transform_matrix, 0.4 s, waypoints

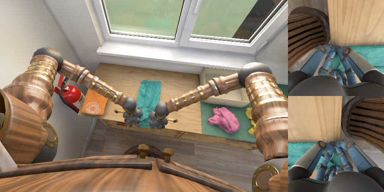R 372 -32 860, 0 5 -100, -70 71 4, 3, tips 0 -10 179, 11 -1 180, -1 12 180, -17 0 178. L 374 122 861, 0 -5 -100, 71 70 -4, 5, tips 0 8 182, 13 -1 181, 0 -16 181, -19 -1 179. Base. Camera 99 11 1790, 46 7 -88, 15 -99 0
right matrix: -0.713 -0.701 -0.001 0.372 -0.701 0.712 0.052 -0.032 -0.036 0.038 -0.999 0.860; gripper: 0.003; thumb: 0.000 -0.010 0.179; index: 0.011 -0.001 0.180; middle: -0.001 0.012 0.180; ring: -0.017 0.000 0.178
left matrix: -0.701 0.713 -0.001 0.374 0.712 0.700 -0.049 0.122 -0.034 -0.035 -0.999 0.861; gripper: 0.005; thumb: 0.000 0.008 0.182; index: 0.013 -0.001 0.181; middle: 0.000 -0.016 0.181; ring: -0.019 -0.001 0.179
base: 0.000 0.000 0.000

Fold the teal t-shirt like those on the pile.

right matrix: -0.712 -0.702 0.000 0.373 -0.701 0.711 0.054 -0.032 -0.038 0.039 -0.999 0.858; gripper: 0.000; thumb: 0.000 0.017 0.160; index: -0.028 0.000 0.149; middle: 0.000 -0.029 0.149; ring: 0.018 0.000 0.153
left matrix: -0.701 0.714 -0.001 0.374 0.713 0.700 -0.053 0.120 -0.037 -0.038 -0.999 0.858; gripper: 0.000; thumb: 0.000 -0.021 0.160; index: -0.035 0.000 0.149; middle: 0.000 0.028 0.150; ring: 0.018 0.000 0.153
